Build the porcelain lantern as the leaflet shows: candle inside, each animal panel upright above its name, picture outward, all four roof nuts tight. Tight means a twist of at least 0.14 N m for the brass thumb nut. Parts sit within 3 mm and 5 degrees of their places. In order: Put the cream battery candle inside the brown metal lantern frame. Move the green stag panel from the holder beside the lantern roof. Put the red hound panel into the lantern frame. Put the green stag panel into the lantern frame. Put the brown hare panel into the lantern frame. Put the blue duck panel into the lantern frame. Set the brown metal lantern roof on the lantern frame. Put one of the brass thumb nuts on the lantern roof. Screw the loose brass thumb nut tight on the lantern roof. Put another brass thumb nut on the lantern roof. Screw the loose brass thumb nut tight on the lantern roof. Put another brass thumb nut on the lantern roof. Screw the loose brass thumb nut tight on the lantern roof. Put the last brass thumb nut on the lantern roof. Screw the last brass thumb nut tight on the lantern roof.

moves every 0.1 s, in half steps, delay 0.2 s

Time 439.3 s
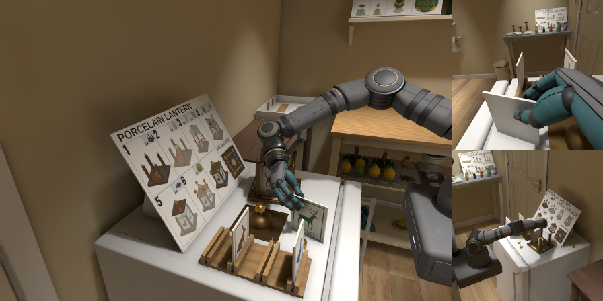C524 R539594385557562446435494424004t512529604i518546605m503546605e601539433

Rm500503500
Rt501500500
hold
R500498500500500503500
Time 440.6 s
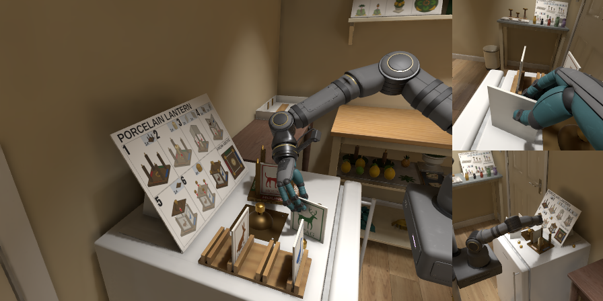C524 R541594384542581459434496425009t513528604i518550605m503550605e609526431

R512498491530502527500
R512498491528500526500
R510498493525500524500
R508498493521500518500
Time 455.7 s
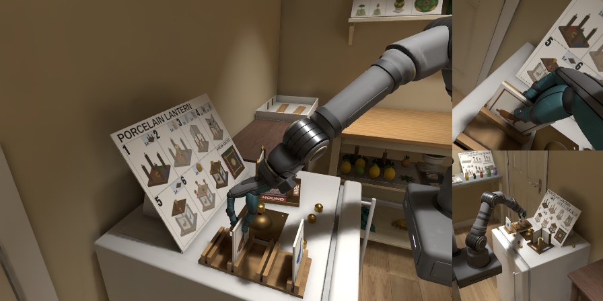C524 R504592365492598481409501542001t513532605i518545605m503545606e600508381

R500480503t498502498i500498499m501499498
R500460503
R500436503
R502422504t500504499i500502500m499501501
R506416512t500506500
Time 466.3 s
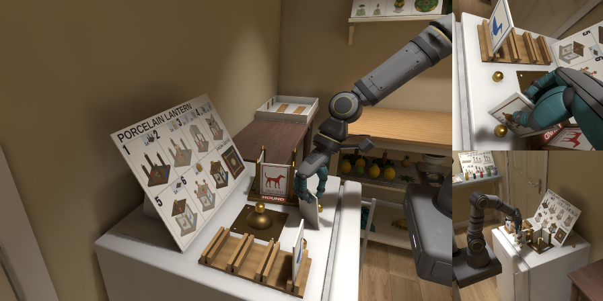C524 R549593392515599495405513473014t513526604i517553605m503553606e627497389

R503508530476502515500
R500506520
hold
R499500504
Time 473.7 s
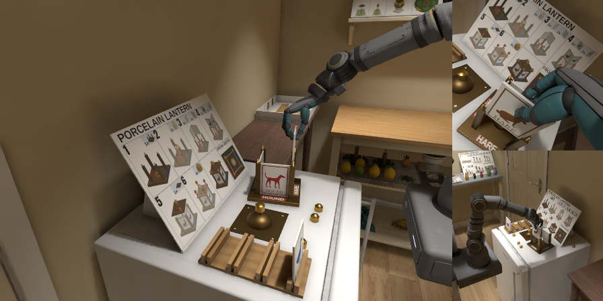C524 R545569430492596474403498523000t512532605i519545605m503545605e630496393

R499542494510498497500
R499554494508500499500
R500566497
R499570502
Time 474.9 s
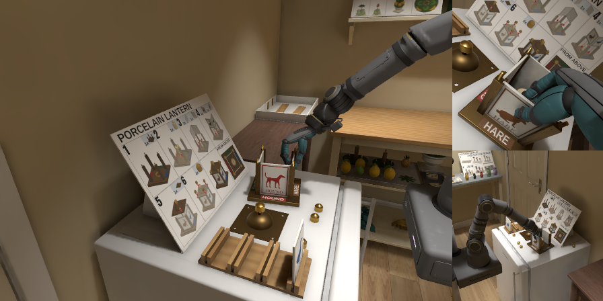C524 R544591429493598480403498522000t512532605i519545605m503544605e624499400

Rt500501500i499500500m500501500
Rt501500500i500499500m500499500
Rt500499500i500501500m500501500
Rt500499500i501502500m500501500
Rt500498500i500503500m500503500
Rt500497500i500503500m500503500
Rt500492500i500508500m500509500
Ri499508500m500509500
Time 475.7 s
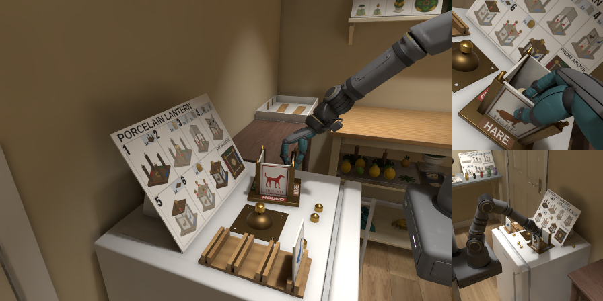C524 R544591429493598480403498522004t512530605i519547606m502546606e624499400

Rm501507500
hold
hold
hold
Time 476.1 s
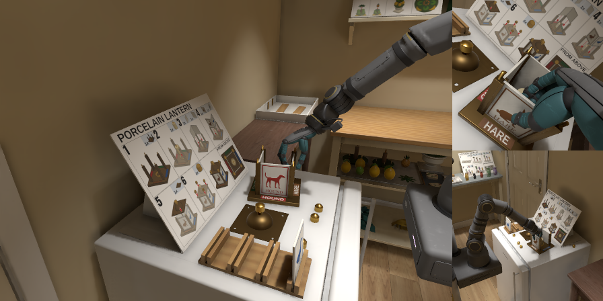C524 R544591429493598480403498522021t512522605i518556606m503556606e624499400

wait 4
R500488500
R500468500
R499442494
R496422482501502498500
R491422456502504497500
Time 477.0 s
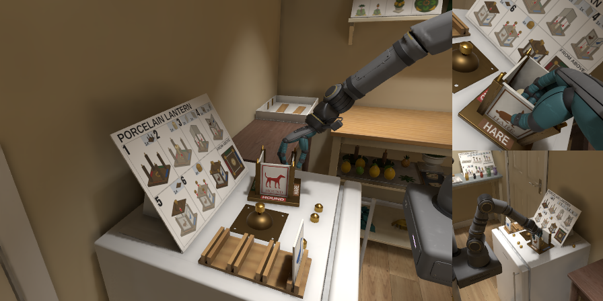C524 R544588429493598480403498522022t512522605i518556606m503557606e626498397

R485440424505506496500
R479468397506508495500
R475488379508508493500
R473502372508510493500
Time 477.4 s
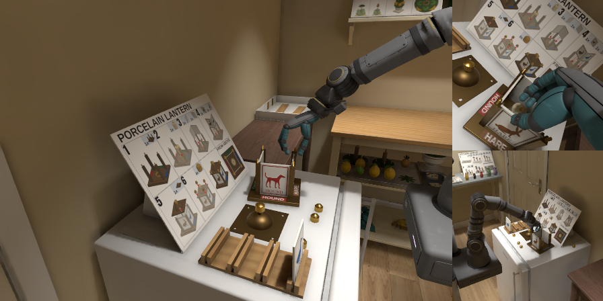C524 R543577423494598481403499524022t512522605i518556606m503557606e631496391

R474508368508510493500
R474512368508510493500
R475514366508510493500
R474514368508510493500
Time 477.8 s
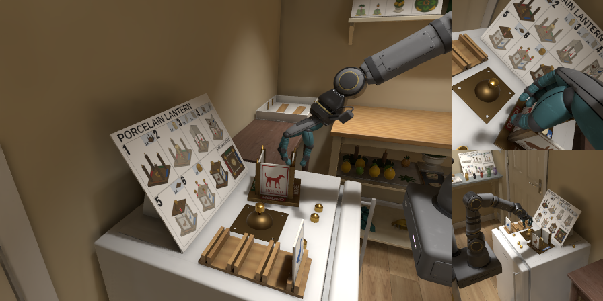C524 R540576402497599487404501529022t512522605i518556606m503557606e634496384

R472514367508512493500
R471510368508512493500e436512539
R471510368509512494500
R473508380508510496500
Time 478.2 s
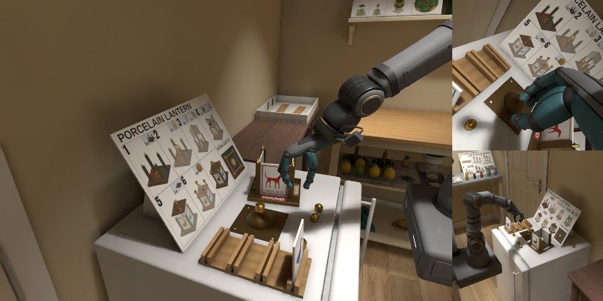C524 R536579377502600492406505535022t512522605i518556606m503557606e628496385

R476508395505508496500
R482508424502506497500
R491506458501504498500
hold
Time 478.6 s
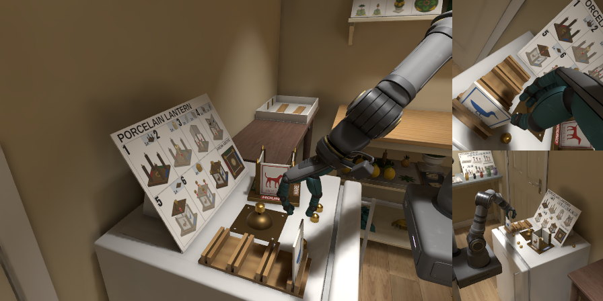C524 R532581359505600497408506540022t512522605i518556606m503557606e616500389

hold
hold
hold
hold
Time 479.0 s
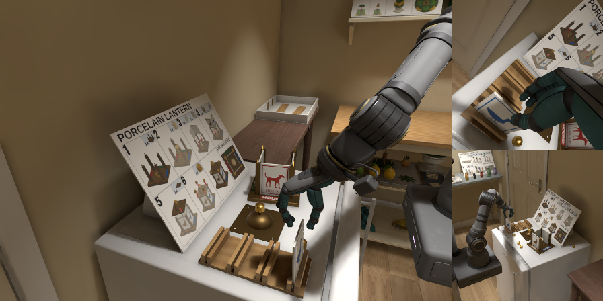C524 R531582353505600497409506542022t512522605i518556606m503557606e611502389

hold
R500498503
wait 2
R500512503
R499526504
R499540504
R500544503
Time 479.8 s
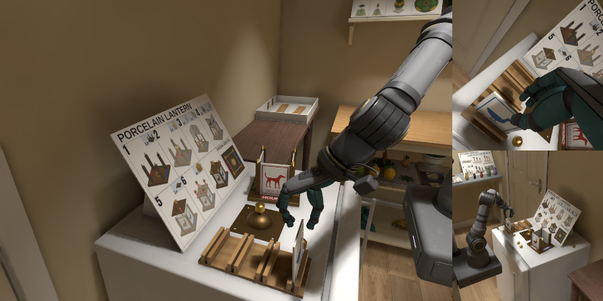C524 R531583353505600497409506542022t512522605i518556606m503557606e611502389

R500544503
R500540503
R500526503
hold
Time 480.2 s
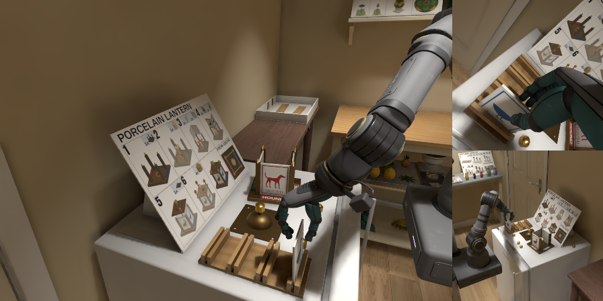C524 R531590353505600497409506541022t512522605i518556606m503557606e608503389

hold
hold
Rt501508500i500495500m500495500
Rt501507500i500496500m500496501
Rt501508500i500496500m500496501
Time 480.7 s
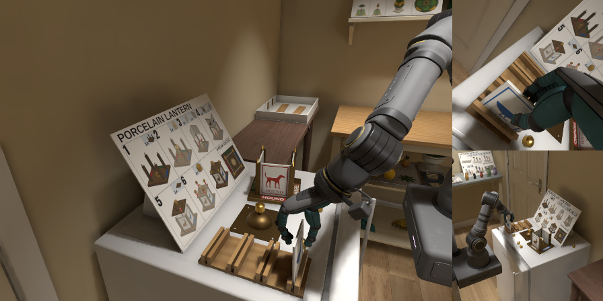C524 R531592354505600497409506542021t512522605i518556606m503557606e607504389

Rt500506499i500496500m500496500
Ri500496500m500495499
Ri500496500m500494499
Ri500496499
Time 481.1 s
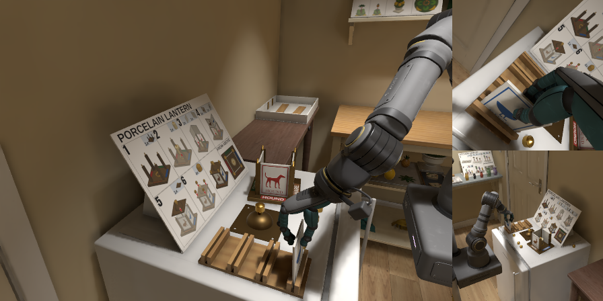C524 R531592354505600497409506542008t513531605i518551606m503552606e607504389

Rt500503499
Rt500505499m500498499
Rt500506499i500498500m500497499
Rt499507498i499496499
Rm500496498
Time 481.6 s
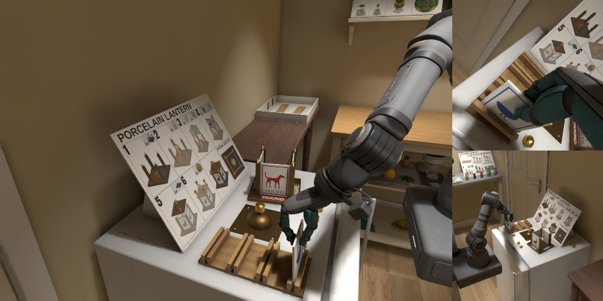C524 R531592353505600497409506541001t513533605i518547606m503546606e607504389

Ri499496499m500495497
Rt499508497i500493498m501494497
Ri500492497m501494496
Rt500509497i500494498m501493496
Rt500510496i500496498m500493496
Rt500512496i500497499m500492496
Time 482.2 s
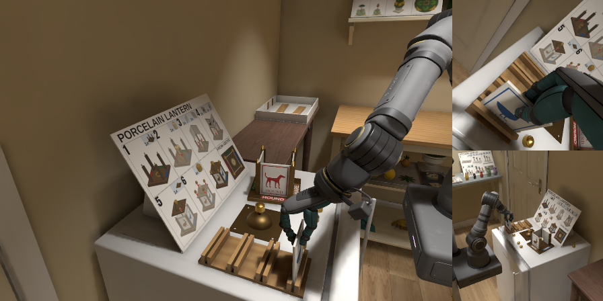C524 R531592354505600497409506542000t512532605i518545605m504545604e607504389

Rt500513495i500498499
hold
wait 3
R500480500
R500458503
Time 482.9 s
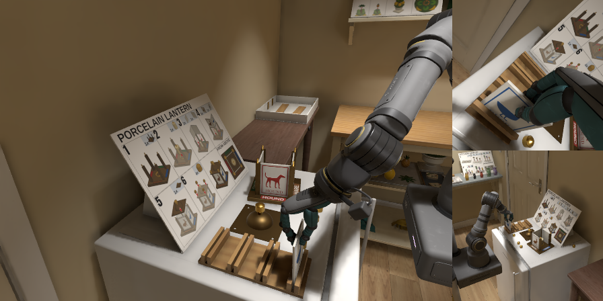C524 R531592354505600497409506541000t512533604i518546605m503545605e607504389

R500432503
R500418507501498498500e538482503
R500410513501494498500e545480504
R502412527501486498500
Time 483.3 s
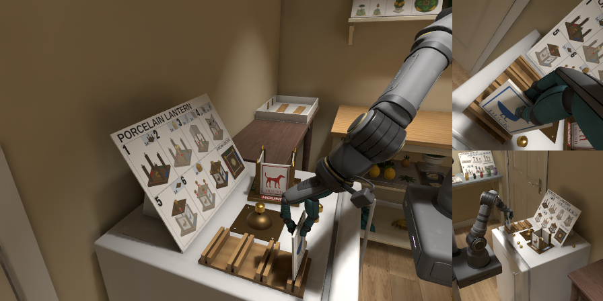C524 R531583354505600497409506541000t513533604i518546605m503544604e611502389

R504418545500476500500
R506430562502466501500
R507446575502460501500
R509464582504456501500
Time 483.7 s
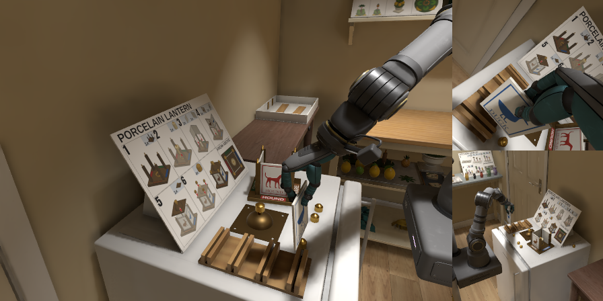C524 R531569360506600498405506530000t513533604i518547606m503544604e622498388

R507476585504454501500
R507484585503452502500
R505484586503452502500
R507486585502452504500
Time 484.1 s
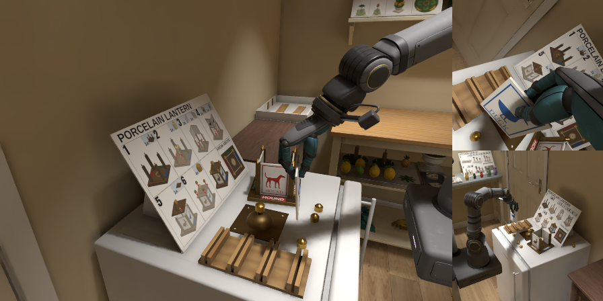C524 R532565371505600501400505509000t513533604i518547606m503544604e630496383

R507484585502454504500
R509486584500454503500
R508486586502454501500
R508488586502452501500
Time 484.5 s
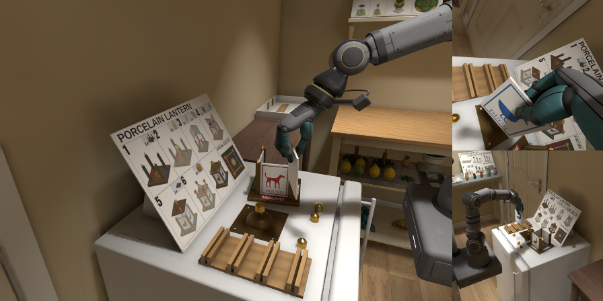C524 R533562386503600503402503482000t513533604i518547606m503544604e633496382

R508488586503452502500
R508488586502452504500
R508488586502454504500
R508488586500454503500
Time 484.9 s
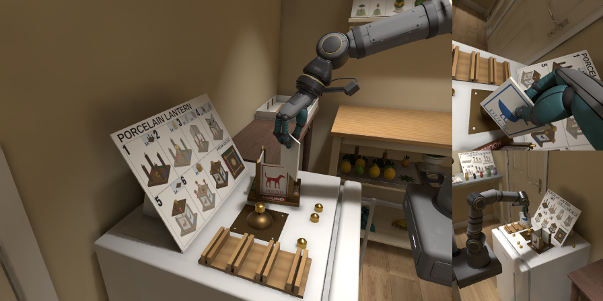C524 R534560400500600505410502456000t513533604i518547606m503544604e630496388

R508488586500454503500
R508488586500454503500
R508488586500454503500
R508488583500454503500
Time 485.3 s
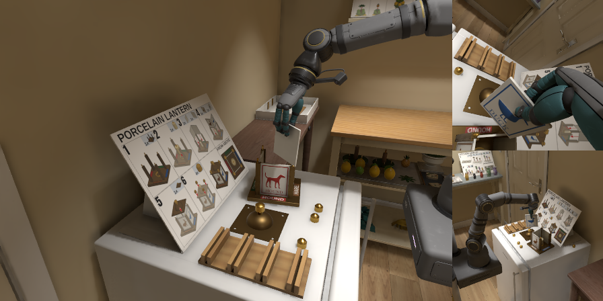C524 R536558416496600505428500431000t513533604i518547606m503544604e624499401

R508490583500454503500
R507490585500454503500
R508494586498454503500
R508502583498456503500
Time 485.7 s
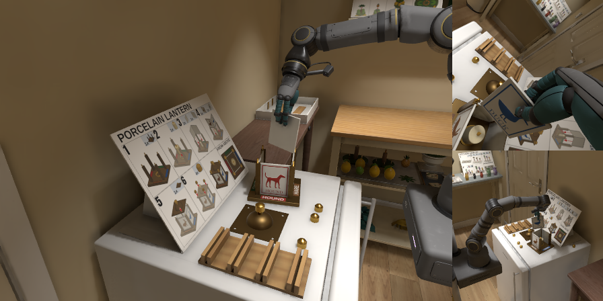C524 R537556428493600504446499416000t513533604i518547606m503544604e620504411

R507514568499464502500
R505524551500474500500
R502520527500484500500
hold
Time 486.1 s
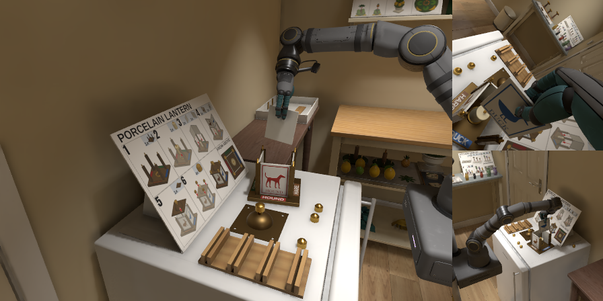C524 R538557441491600501468498405000t513533604i518547606m503544604e613514422

R500502503
hold
hold
hold
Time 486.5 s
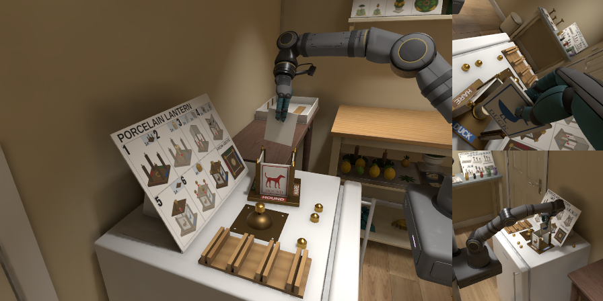C524 R538559443491600500473498404000t513533604i518547606m503544604e610518425

hold
hold
R500498497
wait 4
R502502501500496500500
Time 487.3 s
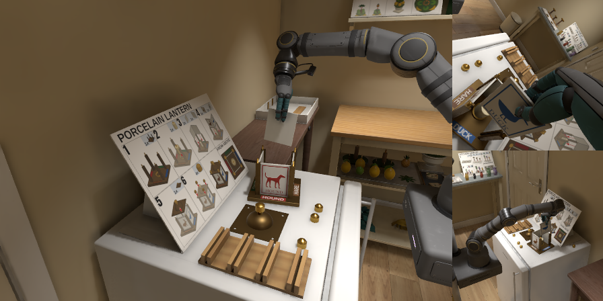C524 R538559443491600500473498404000t513533604i518547606m503544604e610518425

R502504501498490499500
R499508502498480496500
R499510502499474494500
R497514500499474494500
R500516500498480496500
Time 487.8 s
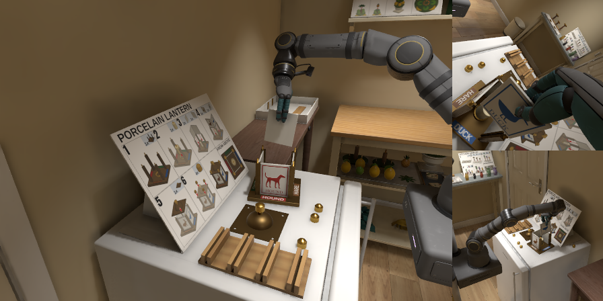C524 R538560443492600499480497402000t513533604i518547606m503544604e608520426

R500516500
R500518500
R500514500
R500512500
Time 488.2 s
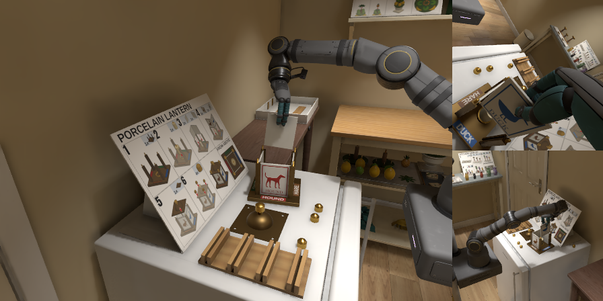C524 R538563443495600497491497400000t513533604i518547606m503544604e603525427

R502508501
R503506500
R506504499
R506502499
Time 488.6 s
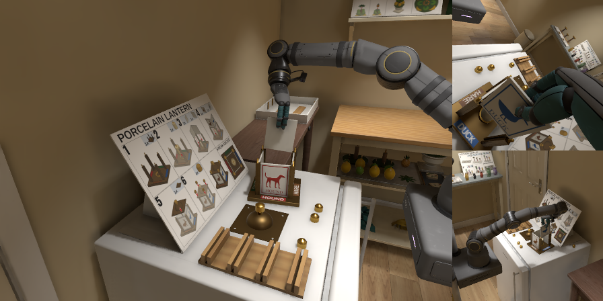C524 R538565443495600497491497401000t513533604i518547606m503544604e604525427

R506502499
R503504500
R500508500500500497500
R497510500
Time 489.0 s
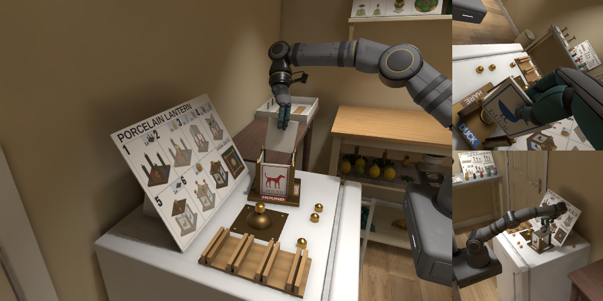C524 R539566443495600497491497401000t513533604i518547606m503544604e605524427

R493514502498500493500
R490516503499500492500
hold
R496508502
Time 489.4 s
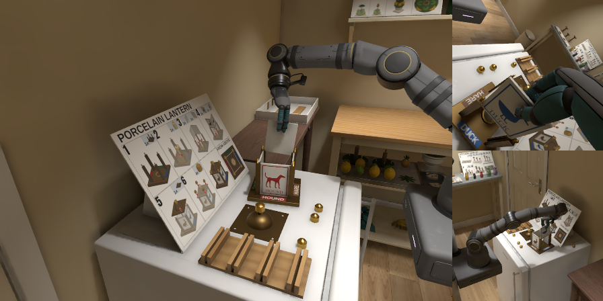C524 R538568443497600497490496401000t513533604i518547606m503544604e604525427

hold
R500500500498500499500
hold
hold
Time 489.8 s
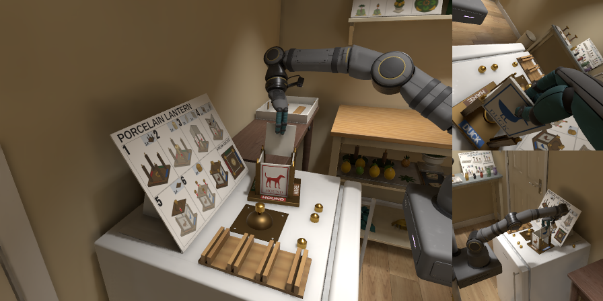C524 R537569443500600496490496401000t513533604i518547606m503544604e601529428

hold
R499510502500498497500
R496524502498498493500
R493542502
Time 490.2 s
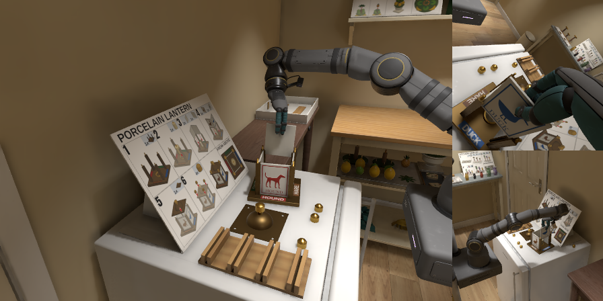C524 R537569443500600496490496401000t513533604i518547606m503544604e601529428

R496554502498500493500
R497564500
R500570500
R500568500
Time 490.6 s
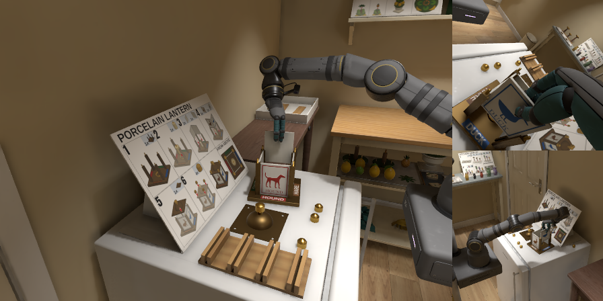C524 R536576443504600495491495401000t513533604i518547606m503544604e598533428

R502560501
R502546501
R502532501
hold
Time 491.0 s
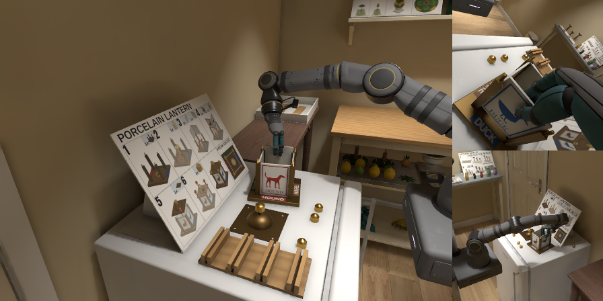C524 R536589443505600494491495401000t513533604i518547606m503544604e599536430

hold
R500500500
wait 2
Rt499501500i500498499m500496498
Rt499500500i500499500m500499500
Rt500499500i500501500m500501500
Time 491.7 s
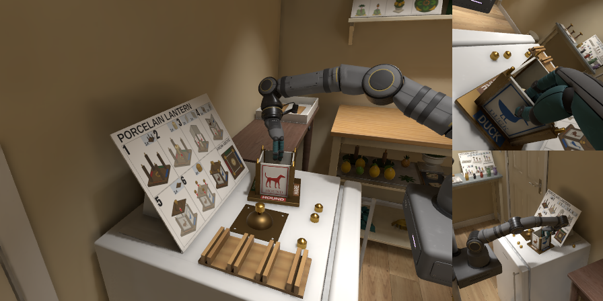C524 R537591443504600495491495401000t513533604i518547606m503544604e599536430

Rt500499499i500502500m500502500
Rt500499500i500503500m500503500
Rt500498500i500503500m500503500
Rt500492500i500508500m500509500
Rt500487500i500512500m500514501
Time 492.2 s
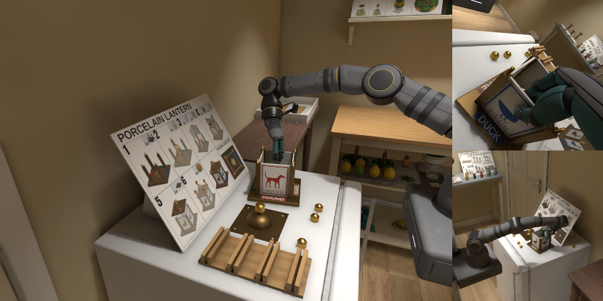C524 R536591443504600495491495401005t513531604i518549606m503546604e599536430

Rt500486500i499513500m500515501
Rt500490500
hold
Rm500502500
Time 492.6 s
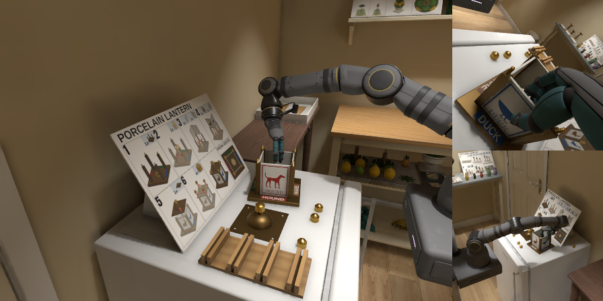C524 R536591443504600495491495401031t513518605i518562606m503561605e599536430

hold
Rt500499500
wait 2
R500488500
R500468500
R500442497
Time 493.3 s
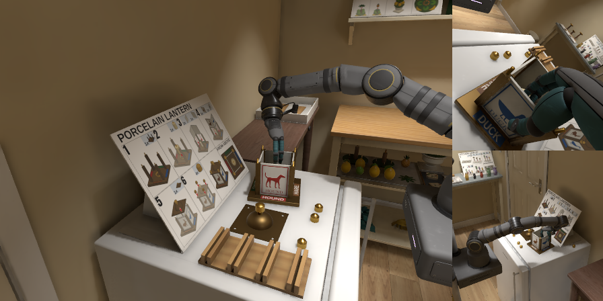C524 R536591443504600495491495401038t513514604i517564606m503565605e599536430

R498418493500502500500
R489414474502510501500
R478428446502520501500
R468460416502530501500
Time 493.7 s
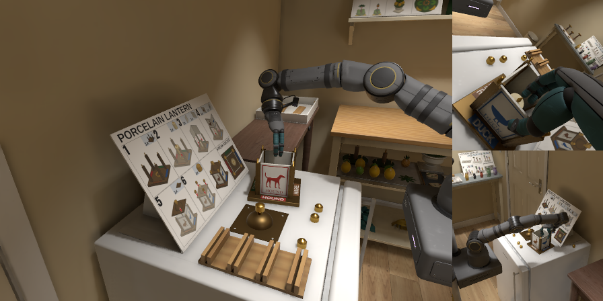C524 R536581443504600495490495401038t513514604i517564606m503565605e599533428

R462490397503536502500
R458514389503540502500e536432465
R458530386505542504500
R458540386503542502500
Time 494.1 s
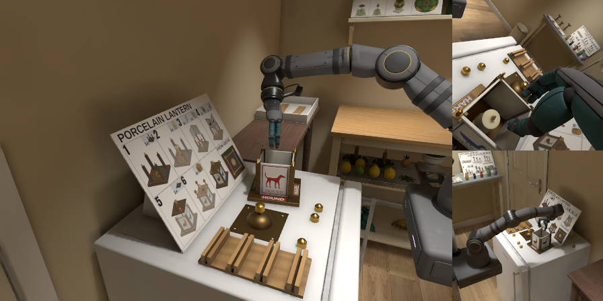C524 R531575429503600496474497404038t513514604i517564606m503565605e604520423

R458546386505542504500
R457552390503540502500
R460558400503536502500
R467562418503530502500
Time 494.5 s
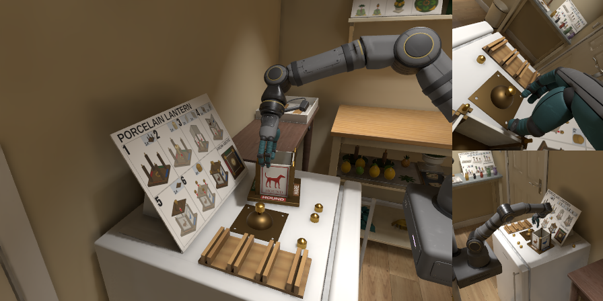C524 R524581410501600498451499413038t513514604i517564606m503565605e606513416

R477562440503522502500
R486548465
R494528485
R498512496500502500500
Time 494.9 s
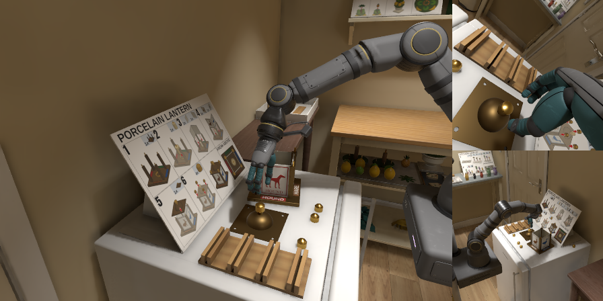C524 R519591396500600500437500422038t513514604i517564606m503565605e604513412

hold
hold
hold
R500510500
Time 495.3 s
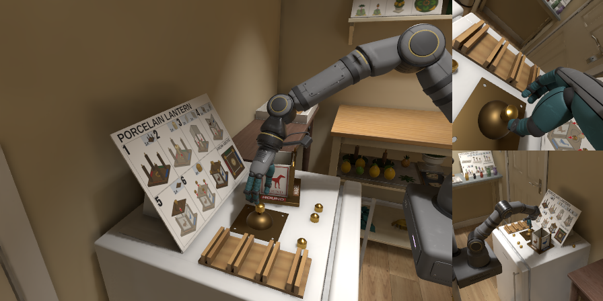C524 R518594395500600500436500423038t513514604i517564606m503565605e603513412

R500520500
R500530500
R499534502
R499534502
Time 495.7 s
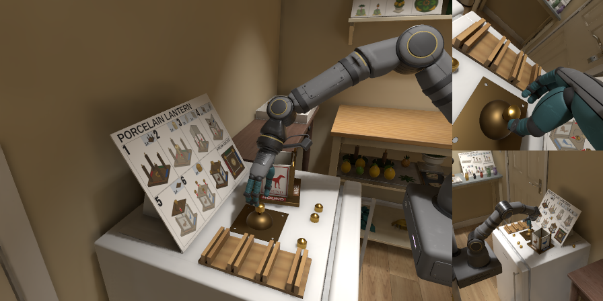C524 R518597395500600500436500423038t513514604i517564606m503565605e602515413

R500532500
R502520501499500502500
R502510501
hold
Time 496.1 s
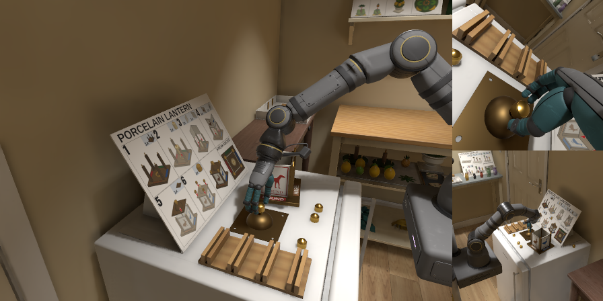C524 R518602395500600500436500423038t513514604i517564606m503565605e600517415

hold
Rt501507500i500494500m500494500
Rt502516500i501489501m500487501
Ri501489500m500487500
Rt501510500i500488499m500489499
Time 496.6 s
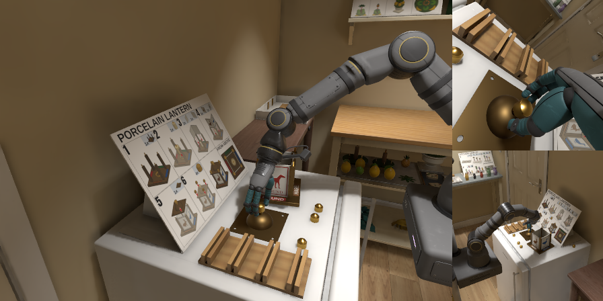C524 R518602395500600500436500423031t513517605i517561606m503561606e601517415

Rt500512499i499490499m500491498
Rt501517496i499486497m501486496
Rt501523493i499484495m501486495
Rt501526491i499484495
